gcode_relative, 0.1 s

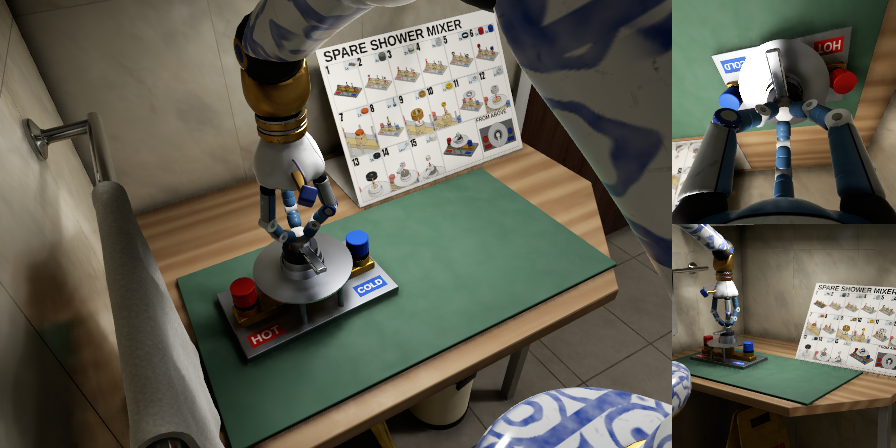R 556 126 148, 1 0 -100, 64 77 0, 15, tips 0 -15 145, 13 8 145, -14 8 146. Camera 76 300 566, 69 -34 -64, -48 -87 -6

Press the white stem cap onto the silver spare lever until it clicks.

G91 G1 X0.0 Y0.0 Z0.0 A0.0 B0.0 C0.0 S17.3
M100 (thumb) 0.0 -1.3 0.0
